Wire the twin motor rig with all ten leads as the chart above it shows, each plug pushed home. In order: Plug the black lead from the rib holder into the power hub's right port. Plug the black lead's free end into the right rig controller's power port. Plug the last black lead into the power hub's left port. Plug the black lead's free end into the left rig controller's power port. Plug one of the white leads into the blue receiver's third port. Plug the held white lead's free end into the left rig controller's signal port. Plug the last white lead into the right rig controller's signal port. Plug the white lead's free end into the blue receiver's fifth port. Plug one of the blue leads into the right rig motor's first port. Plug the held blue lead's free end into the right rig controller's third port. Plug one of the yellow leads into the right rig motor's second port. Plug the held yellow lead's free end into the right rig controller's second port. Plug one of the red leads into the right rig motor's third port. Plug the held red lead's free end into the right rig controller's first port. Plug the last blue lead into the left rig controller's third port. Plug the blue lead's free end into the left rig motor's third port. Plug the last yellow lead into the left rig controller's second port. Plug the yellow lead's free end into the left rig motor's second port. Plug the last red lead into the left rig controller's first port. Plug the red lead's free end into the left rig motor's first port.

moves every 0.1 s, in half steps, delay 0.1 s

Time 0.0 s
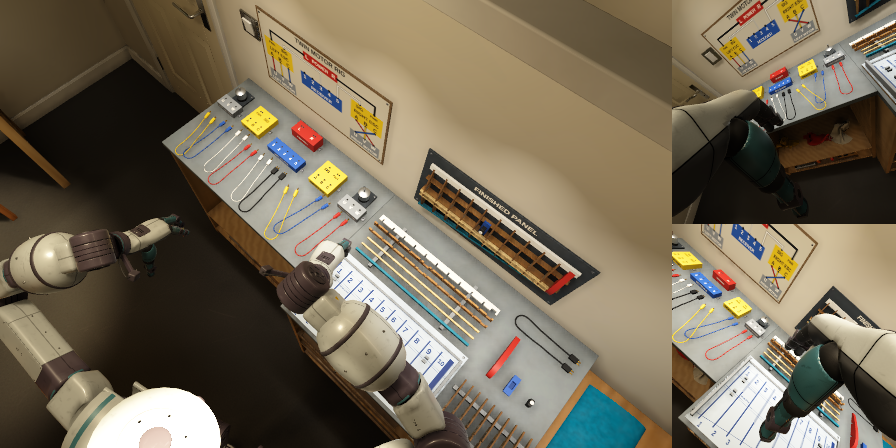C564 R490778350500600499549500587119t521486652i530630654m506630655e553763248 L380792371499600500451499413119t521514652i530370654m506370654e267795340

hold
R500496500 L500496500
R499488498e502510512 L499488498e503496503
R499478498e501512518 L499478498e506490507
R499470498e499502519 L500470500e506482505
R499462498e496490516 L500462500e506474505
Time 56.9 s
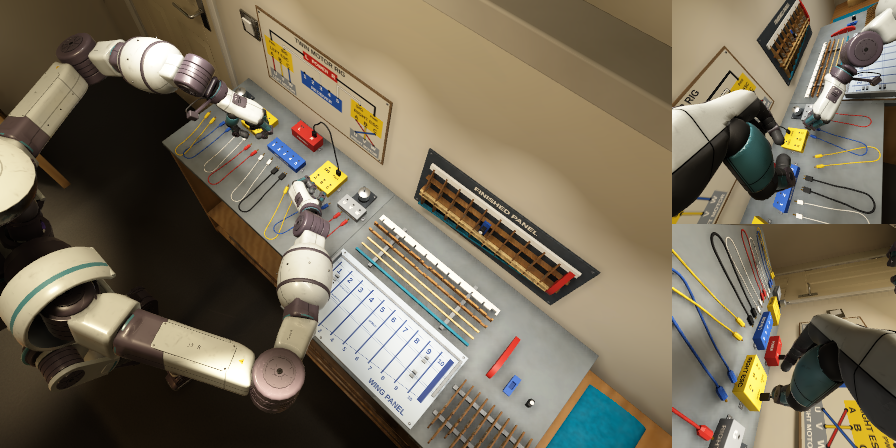C564 R477825435543566561429483568014t521534654i523582655m509554593e463760275 L434782454499600499400499507007t524461634i526422636m509446593e308755507

R451426435498498499500 L483592478500528500500
R456432442 L482598476500530500500e479552498
R463440453498498499500 L480598475500532500500e480548497
R473456466 L480598477500532500500e482550495
R480472477 L480602477498530501500e485556492
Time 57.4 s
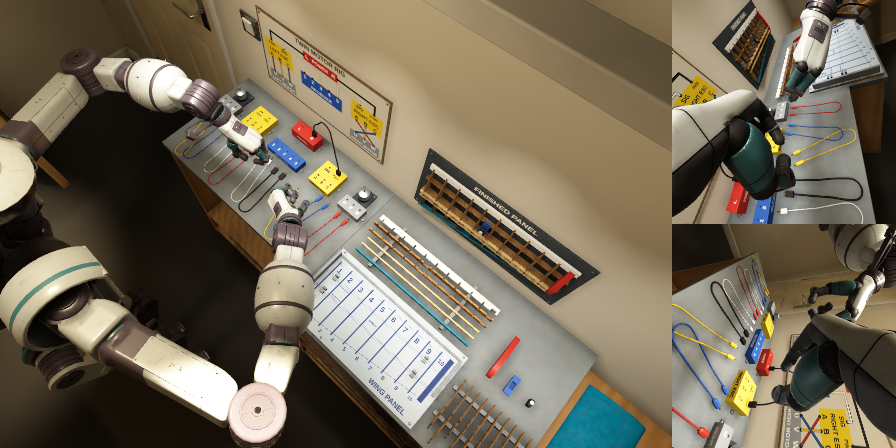C564 R465808420544566561428486568014t521534654i523582655m509554593e456751259 L429807448499600500406499534007t524461634i526422636m509446593e303769506

R491482490 L483598478498530501500e489552491
L483602478500528500500e491550490
L485600479500524500500e492548488
L489596483500520500500e494546487
L493588490500514500500e494542487
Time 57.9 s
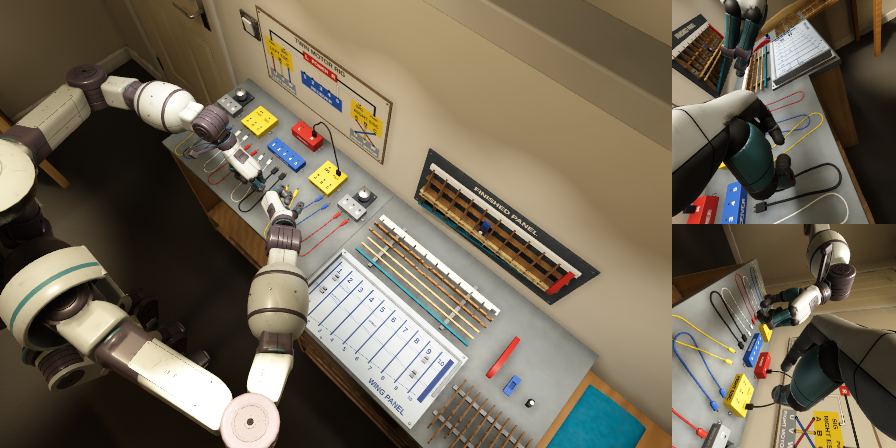C564 R464805418544566561428486568014t521534654i523582655m509554593e455750258 L424833442499600500418500557007t524461634i526422636m509446593e301782503

L497578497e495538489
L500554500e495526491
L498540501e496518495
L501518502
hold
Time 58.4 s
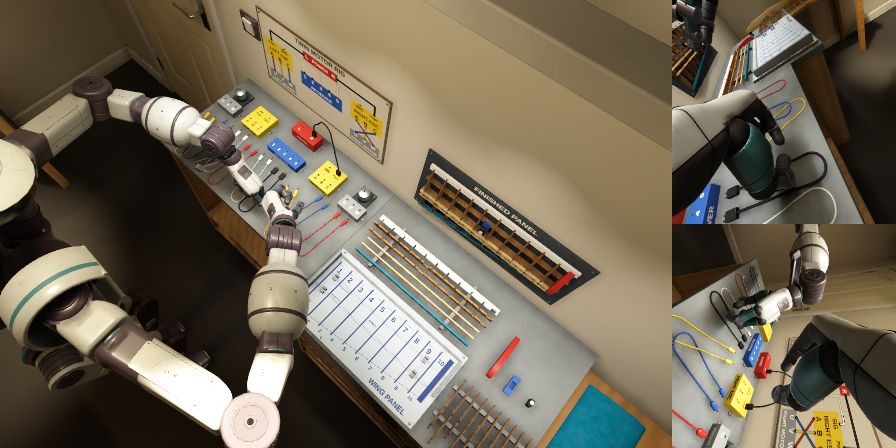C564 R464805418544566561428486568014t521534654i523582655m509554593e455750258 L423850441499600500420500560007t524461634i526422636m509446593e300788501

hold
hold
L498516501
L498532499
L498544499
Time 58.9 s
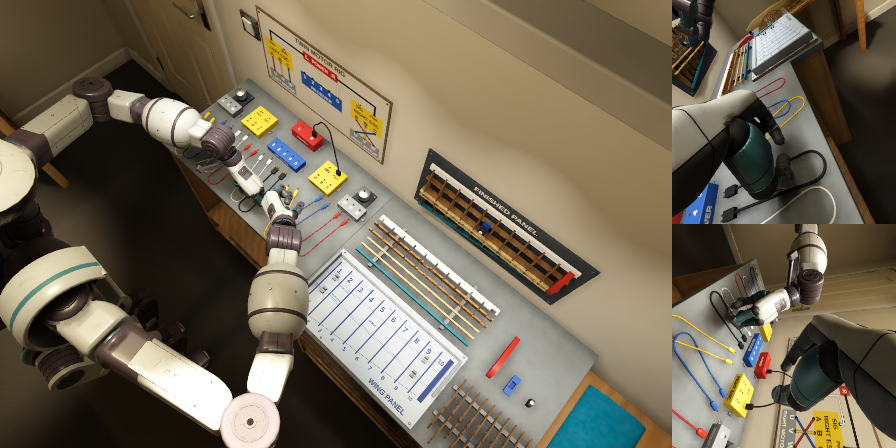C564 R464805417544566561428486568014t521534654i523582655m509554593e455750257 L423852441499600500420500560007t524461634i526422636m509446593e300790501

L498546501
L498540501
L498526501
L500512500
L498510501
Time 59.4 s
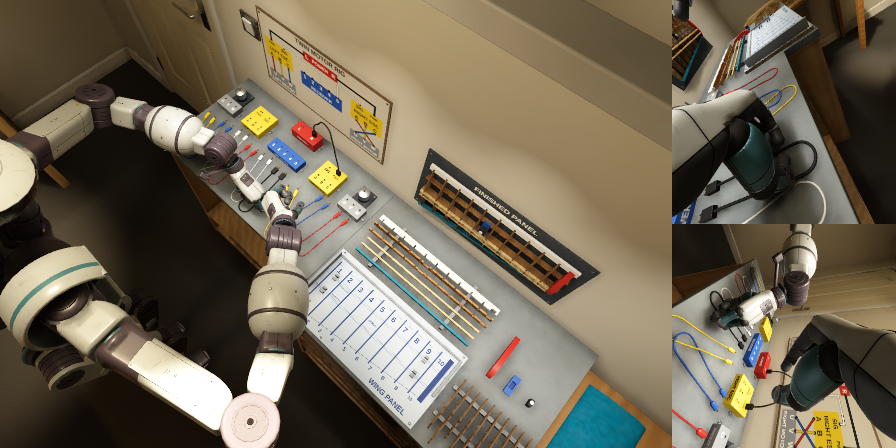C564 R464805417544566561428486568014t521534654i523582655m509554593e455750257 L423860441500600500420500560006t524461633i527423634m509446593e299794499

hold
L498510501500500500500
hold
Lt500499500i500500501
Lt500496500i500504501
hold
Lt500496500
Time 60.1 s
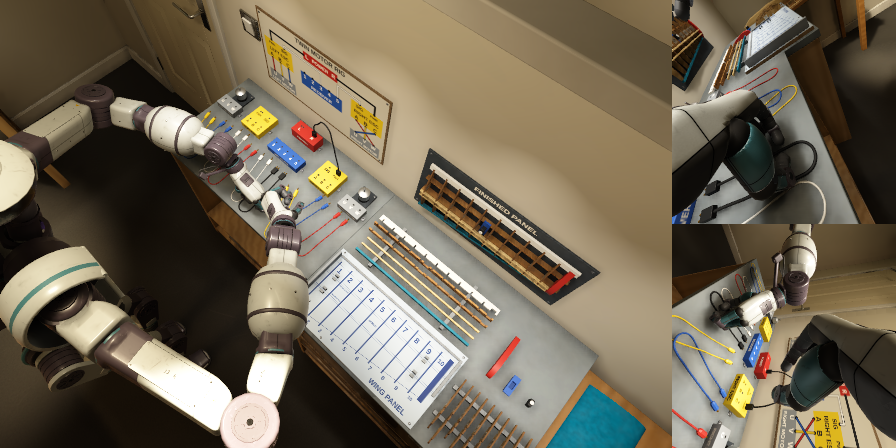C564 R464805417544566561428486568014t521534654i523582655m509554593e455750258 L423860441500600500420500560004t524459633i527425634m509446593e299794499

Lt500497500i500503501
Lt500497500i500503501
Lt500497500i500503501
Lt500497500i500503501
Lt500497500i500503501
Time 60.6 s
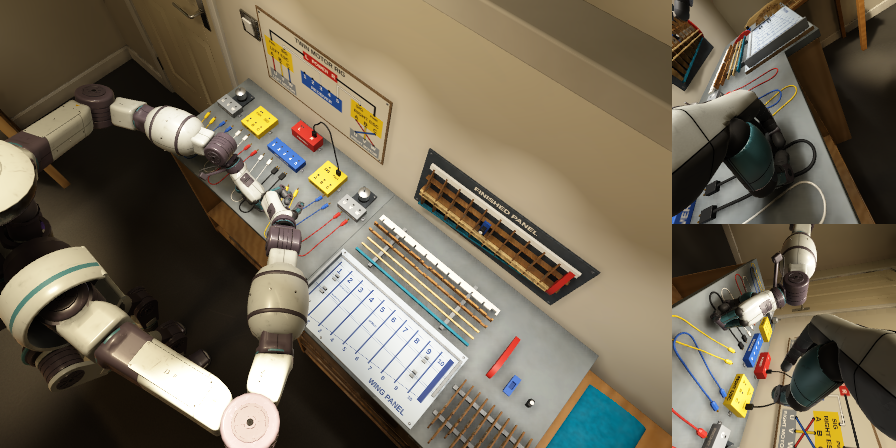C564 R464805417544566561428486568014t521534654i523582655m509554593e455750257 L423860441500600499420500560000t524455633i527429634m509446593e299794499

Lt500497500i500503501
Lt500496500i500503501
L496508501i500503501
Lt500496500i500503501
Lt500496500i500504501
Lt500500499i500500501
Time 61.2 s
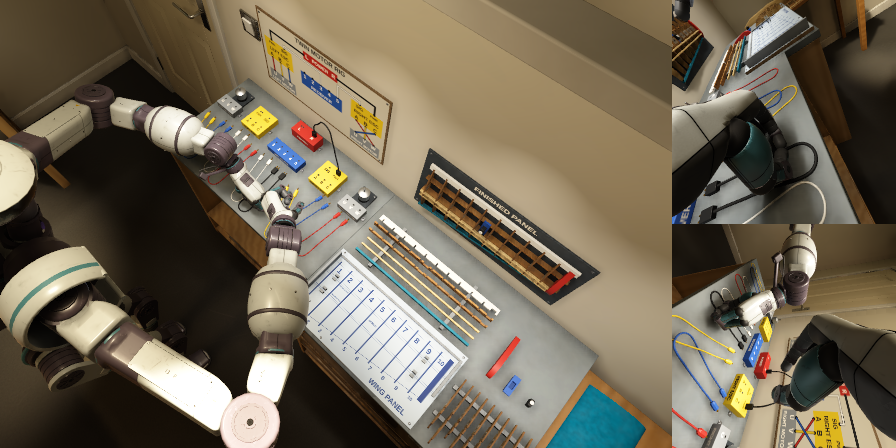C564 R464805417544566561428486568014t521534654i523582655m509554593e455750257 L423860440500600499420501560000t524451634i528433635m509446593e299794499

Lt500497498i500502499m500500498
Lt501496497i501504498m500501496
hold
Lm500500496
Lm500500496
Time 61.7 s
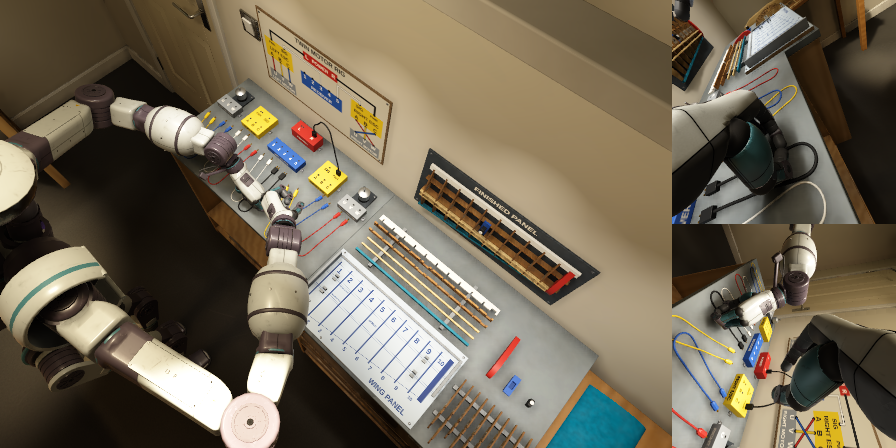C564 R464805417544566561428486568014t521534654i523582655m509554593e455750258 L423860441500600499420500560000t524451633i528433635m509446588e299794499

Lm500500496
Lt500494498i500505499m500500496
Lt501490495i501509496
Lt502486493i502513494m500499497
L498502501t502486492i503513493m500499497
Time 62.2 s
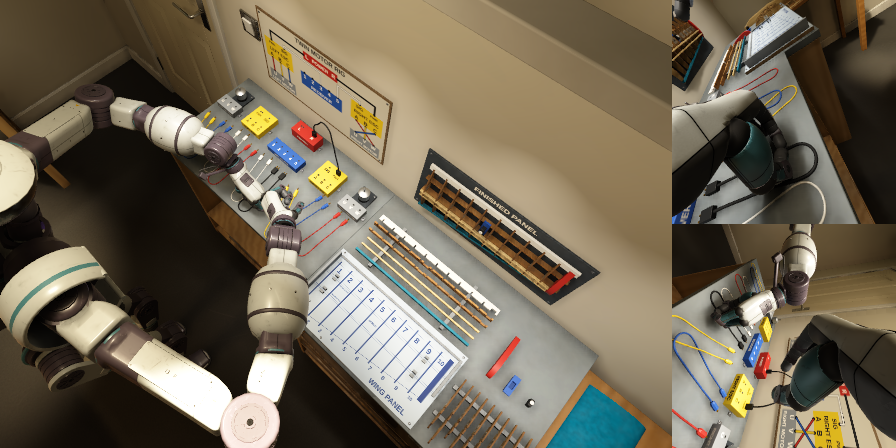C564 R464805417544566561428486568014t521534654i523582655m509554593e455750257 L423860441500600499420500560000t524451633i528433635m509446583e299794499

L499494502m500499497
L500482508502494499500m500499497
L505470515500486500500e496480507
L512460526500476500500
L517452537500468500500
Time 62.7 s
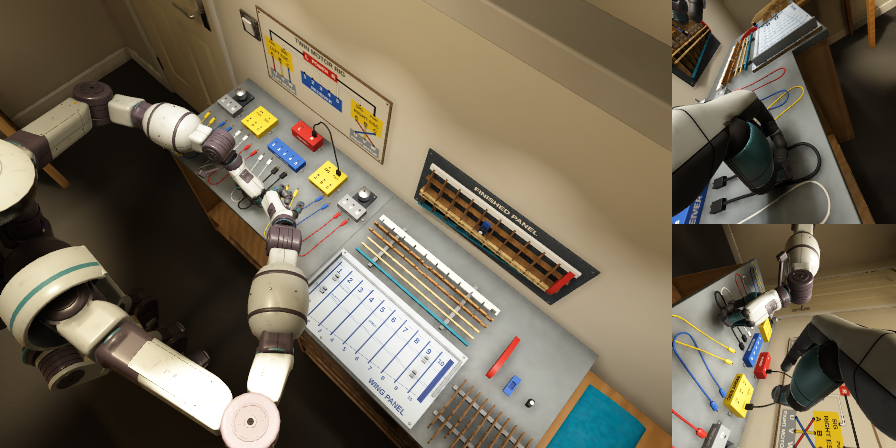C564 R464805418544566561428486568014t521534654i523582655m509554593e455750258 L424854444500600500414500552000t524451634i528433635m509444579e298791501

L518446540500464500500
L519440542500462500500
L518440545500462500500
L520440546500462500500
L520440544500460500500
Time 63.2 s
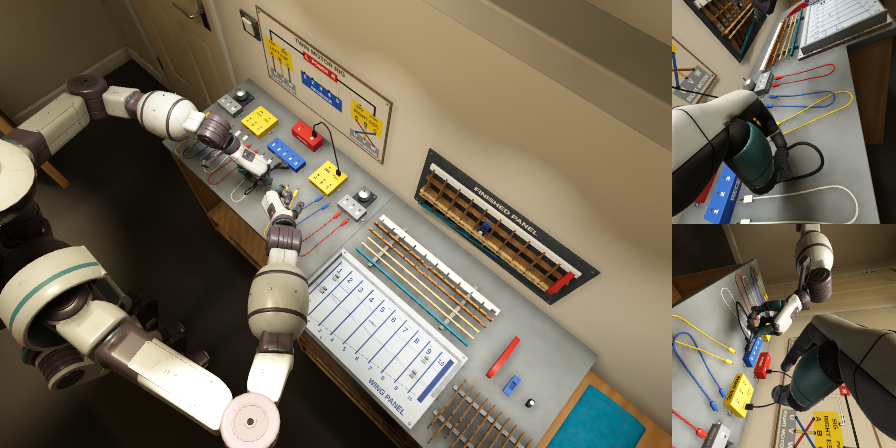C564 R464805417544566561428486568014t521534654i523582655m509554593e455750258 L429839456499600499402500519000t524451634i528433635m509444579e297786503

L520442544502460499500e511474507
L519442542502462499500e513472509
L519440542502462499500e518474505
L518442540500462500500e520478503
L517444537500462500500e523476501
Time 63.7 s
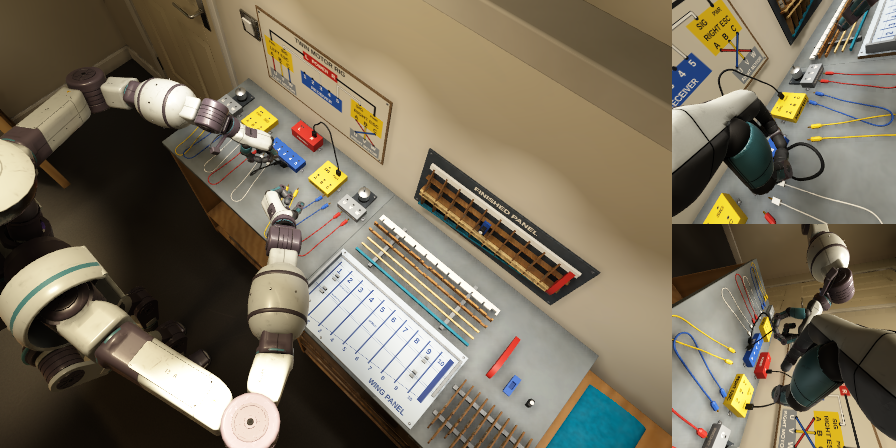C564 R464805417544566561428486568014t521534654i523582655m509554593e455750257 L434823468500600499402500483000t524451634i528433635m509444579e301779504

L514446531501462502500
L512446526502462501500
L508448519502462499500
R499500502 L504452513502462499500
R489502518 L500452513502462501500
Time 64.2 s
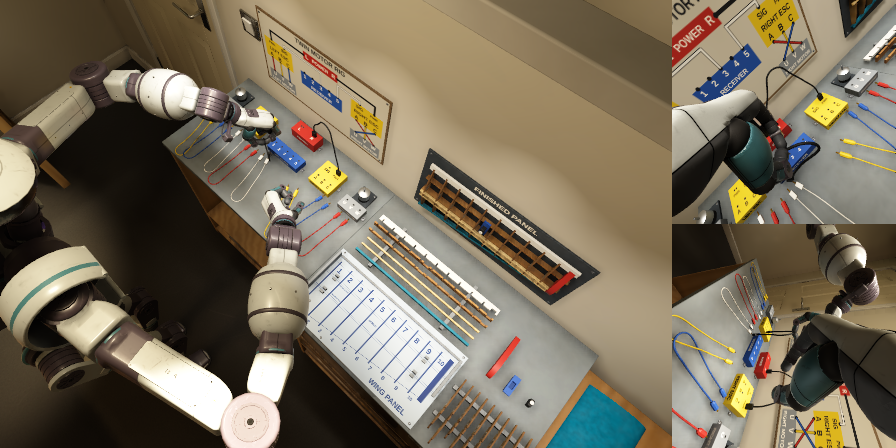C564 R464805418544566561428486568014t521534654i523582655m509554593e455750258 L437809474500600499414500449000t524451634i528433635m509444579e308774504

R480502537 L496452514501462502500e529470498
R469504557 L494446521501468502500
R460504570 L490434528501474502500
R450506584 L485418534501486502500
R445504594499500498500 L484400536e495446510
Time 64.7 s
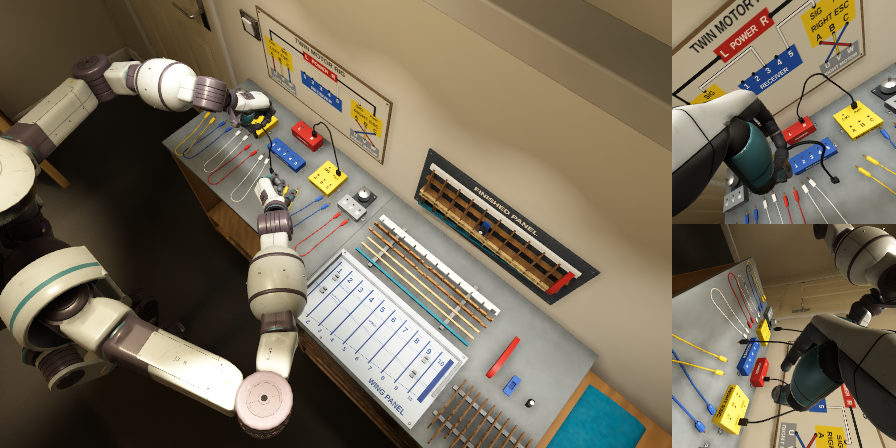C564 R455806433544567560428486568014t521534654i523582655m509554593e463753273 L435792481500600499430499428000t524451634i528433635m509444579e312765504

R444502600 L484400536e493442511
R444502600 L487410533500500500500e492450509
R444506598 L490434528
R444504600e515538614 L490450524
R444506600 L493478519
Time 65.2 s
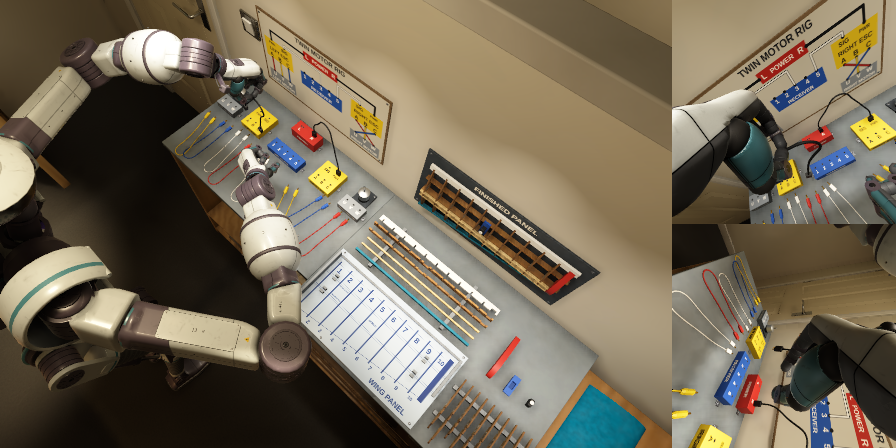C564 R440808460544567560428487568014t521534654i523582655m509554593e469763303 L432771489499600499430499428000t524451634i528433635m509444579e310754507

R446504598 L494490516
R451504586500500500500 L497500509
R459502571 L497500505
R469502555
R475502541
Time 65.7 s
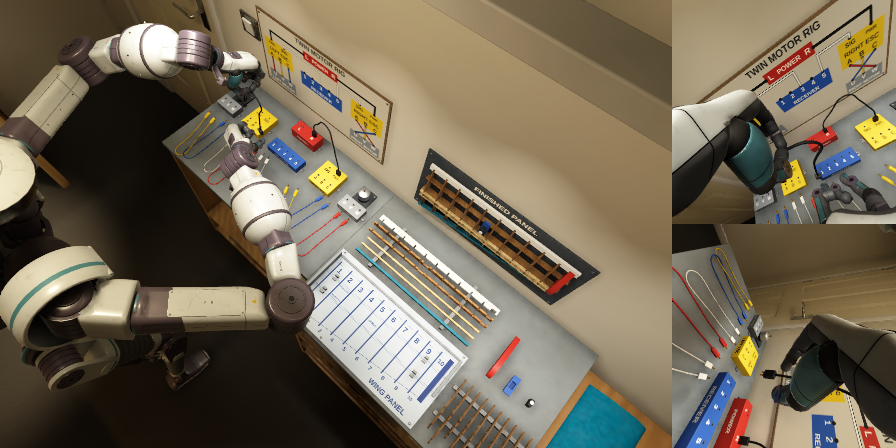C564 R427809481544567560428487568014t521534654i523582655m509554593e468771328 L431770492499600499430499428000t524451634i528433635m509444579e309753507

R486500523 L501500498
R496500507
hold
hold
hold
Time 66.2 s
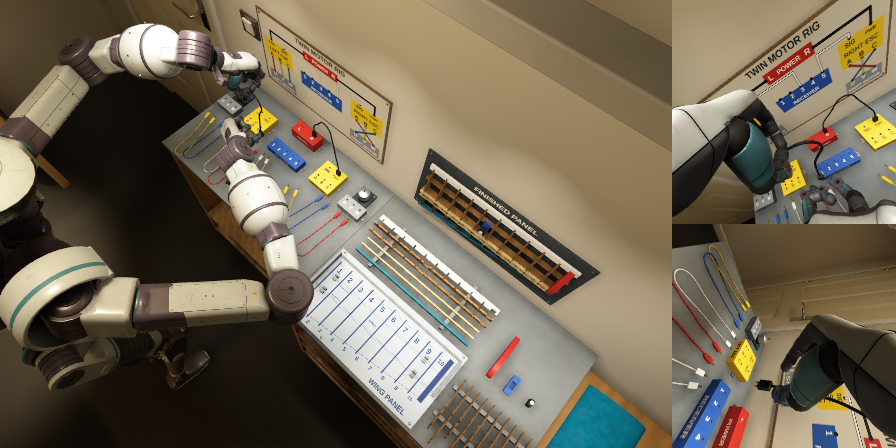C564 R426809484544567560428487568014t521534654i523582655m509554593e468772331 L431770491499600499430499428000t524451634i528433635m509444579e309753507

hold
hold
hold
hold
hold
hold
